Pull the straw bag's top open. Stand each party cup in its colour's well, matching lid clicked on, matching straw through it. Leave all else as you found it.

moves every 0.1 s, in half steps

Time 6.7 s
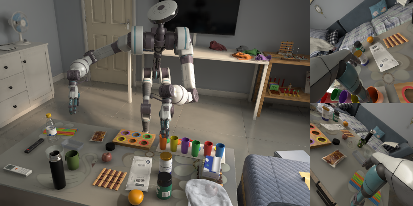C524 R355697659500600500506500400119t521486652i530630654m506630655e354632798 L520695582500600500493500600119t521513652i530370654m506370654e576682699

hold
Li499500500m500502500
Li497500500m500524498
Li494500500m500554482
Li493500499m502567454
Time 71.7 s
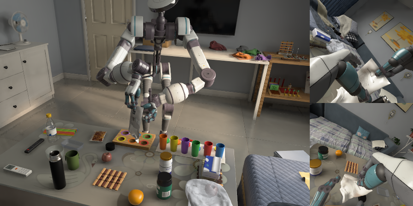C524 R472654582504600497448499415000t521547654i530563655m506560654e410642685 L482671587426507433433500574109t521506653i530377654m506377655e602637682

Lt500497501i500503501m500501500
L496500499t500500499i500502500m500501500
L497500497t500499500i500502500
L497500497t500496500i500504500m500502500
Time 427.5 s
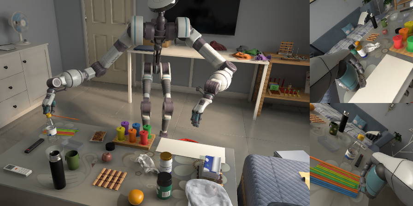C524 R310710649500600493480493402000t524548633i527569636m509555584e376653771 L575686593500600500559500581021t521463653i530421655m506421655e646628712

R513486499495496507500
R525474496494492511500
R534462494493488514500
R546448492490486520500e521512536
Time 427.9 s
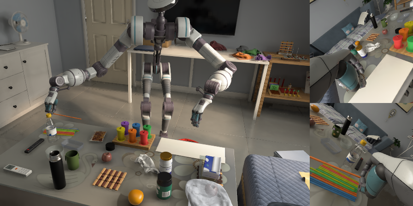C524 R314704648492599489487488402000t524548633i527569636m509555584e378654775 L575686593500600500559500581021t521463653i530421655m506421655e646628712

R554440492486484525500
R559436490486482527500
R561434491486480527500 L500500500
R563434491485480529500
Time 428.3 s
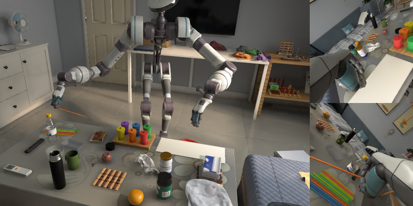C524 R326691645475594477503477403000t524548633i527569636m509555584e382656785 L575686593500600500559500581021t521463653i530421655m506421655e646628712

R563434491485480529500
R564436490486480527500e516506532
R568442489486482527500
R575450487486482527500
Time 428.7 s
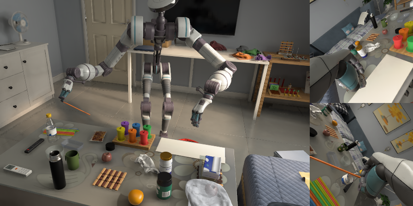C524 R339676643460584463522470407000t524548633i527569636m509555584e386658792 L575686593500600500559500581021t521463653i530421655m506421655e646629712

R583454484486480527500
R590464482486482525500
R594470482486482525500e532518512
R601474482486482525500e537522510
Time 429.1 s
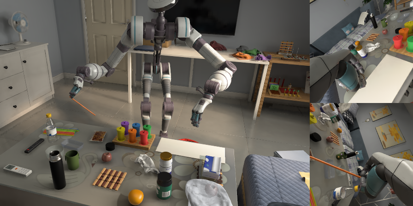C524 R357667639451571450540467415000t524548633i527569636m509555584e392661796 L575685593500600500559500581021t521463653i530421655m506421655e646628712

R603476481486482525500e534520506
R604476479486482525500e531518503
R602476478486482525500
R603478481486482525500
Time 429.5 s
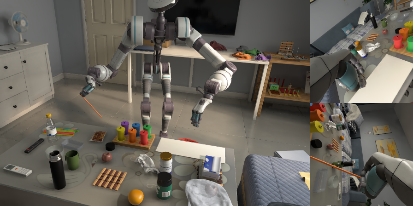C524 R379661634446556437556468424000t524548633i527569636m509555584e399665796 L575685593500600500559500581021t521463653i530421655m506421655e646628712

R603478481486482525500
R601478480486482525500
R601478480486482525500e521516489
R601478480487482523500e519516484
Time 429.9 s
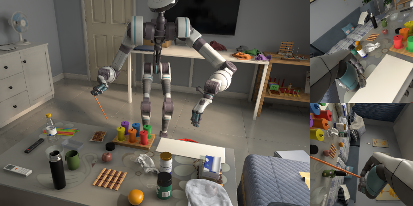C524 R401656629446538425571473435000t524548633i527569636m509555584e405669795 L575686593500600500559500581021t521463653i530421655m506421655e646628712

R600478478487482523500e513512481
R599478479486482525500
R599478479488482526500
R596482478490484522500
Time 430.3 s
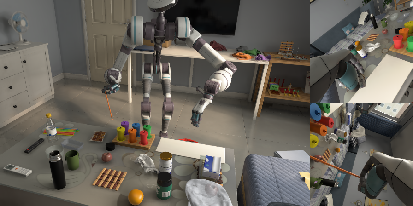C524 R423650624450521416583482446000t524548633i527569636m509555584e408672790 L575686593500600500559500581021t521463653i530421655m506421655e646628712

R590484476491486518500
R584490476493488514500
R576496475494490511500e529520464
R568500472496494505500e541522464
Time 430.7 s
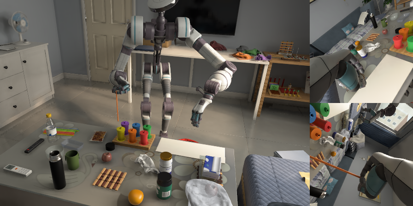C524 R441647619455511411588489454000t524548633i527569636m509555584e414675782 L575686593500600500559500581021t521463653i530421655m506421655e646628712

R564504471e548522462
R562506472499498502500e552522464
R559508473e553522466
R555508472e553518466
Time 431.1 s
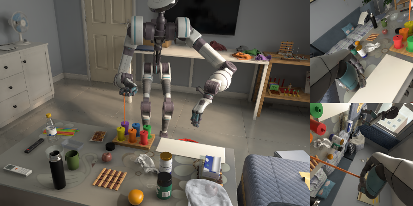C524 R455648613456509411589490455000t524548633i527569636m509555584e425681775 L575686593500600500559500581021t521463653i530421655m506421655e646629712

R553508473e552514470
R547506477e544510474
R537506482
R526502488
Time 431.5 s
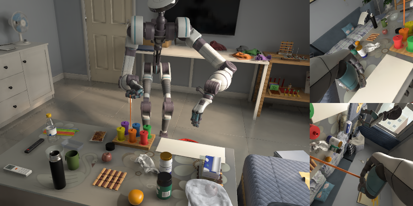C524 R465649607456509411589490455000t524548633i527569636m509555584e435683769 L575686593500600500559500581021t521463653i530421655m506421655e646628712

R517502494
R508500496
hold
hold
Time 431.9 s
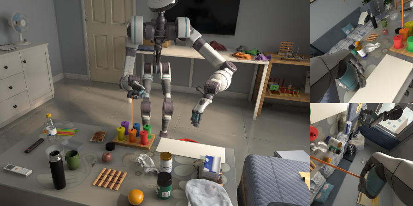C524 R467650606456509410589490456000t524548633i527569636m509555584e437683768 L575686593500600500559500581021t521463653i530421655m506421655e646628712

R500500500
hold
R499506502
R499512504
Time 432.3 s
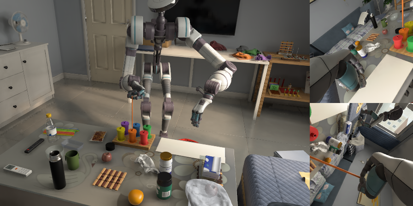C524 R467651607456509410589490456000t524548633i527569636m509555584e437683768 L575686593500600500559500581021t521463653i530421655m506421655e646628712

R498520506t502502499m500500499
R500524506
R500524504
R500520500
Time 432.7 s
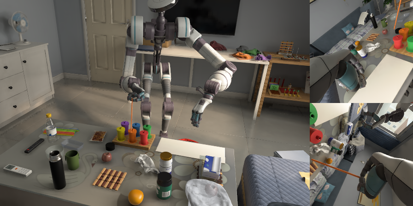C524 R467655608456509410589490456000t525548633i527568635m509555583e437683771 L575686593500600500559500581021t521463653i530421655m506421655e646628712

R498516499
R500510500
R500504500
hold
hold
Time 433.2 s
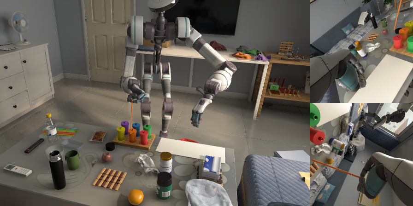C524 R467657607456509410589490456000t526548633i527568635m509555583e438683772 L575686593500600500559500581021t521463653i530421655m506421655e646628712

R500498500504500500500
R500494500509500499500
R501490498515500499500e479498475
R501488498518500498500e465494463
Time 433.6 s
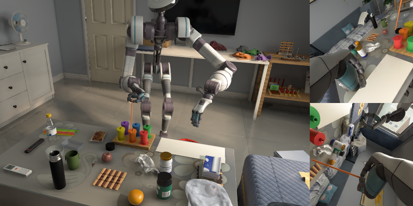C524 R467656607456515411589492455000t526548633i527568635m509555583e436683769 L575686593500600500559500581021t521463653i530421655m506421655e646628712

R499488497520500497500e466494460
R499486497520500497500e477496457
R500486496520500499500e484496456
R501486496520500499500e489496455
